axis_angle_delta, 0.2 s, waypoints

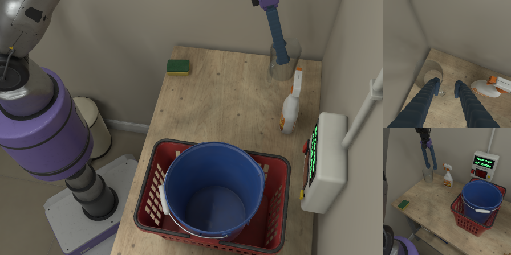R 859 -289 234, 25 -10 -96, -49 -87 -4, 45. Camera 128 -962 1318, 23 46 -86, 84 -55 -7

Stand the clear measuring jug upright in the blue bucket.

position: 2.6 0.4 -2.3; rotation: -0.25 -0.11 0.96 4.3
